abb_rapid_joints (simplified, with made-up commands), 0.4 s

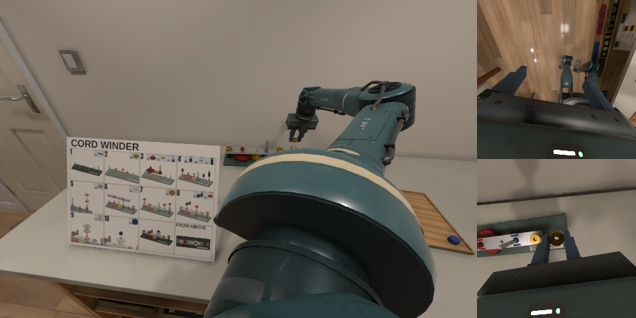R joints 64 115 -86 61 -73 60 9, 133 -827 117, 15 -27 -95, -90 -44 -2, 27. L joints -2 124 33 118 -46 96 -139, 306 294 338, 0 0 -100, 0 -100 0, 110. Torso joints 344. Base. Head -66 34. Camera 66 -81 491, 34 -75 -56, -91 -41 0
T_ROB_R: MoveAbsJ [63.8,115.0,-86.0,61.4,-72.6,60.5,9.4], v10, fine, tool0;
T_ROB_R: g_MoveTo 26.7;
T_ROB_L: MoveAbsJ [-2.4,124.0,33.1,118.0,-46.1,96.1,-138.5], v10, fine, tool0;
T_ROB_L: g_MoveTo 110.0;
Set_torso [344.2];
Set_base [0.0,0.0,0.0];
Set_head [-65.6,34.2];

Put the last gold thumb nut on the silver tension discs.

T_ROB_R: MoveAbsJ [64.2,115.5,-88.0,62.8,-72.1,58.7,9.9], v30, fine, tool0;
T_ROB_R: g_MoveTo 15.7;
Set_base [0.2,0.0,0.0];
